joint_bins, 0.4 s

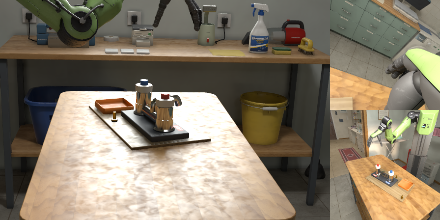R joints 37 29 101 -112 40, 562 -394 340, 0 0 -100, 61 -79 0, 96, tips 15 -12 123, 21 106 124, 4 106 125, -13 107 122. Torso joints 904. Base. Camera -504 -1512 547, 65 70 -28, 74 -67 4

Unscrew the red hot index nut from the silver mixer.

128 127 127 129 128 255 128 128 128 128 128 128 128 128 128 128 128 128 99 128 128 128
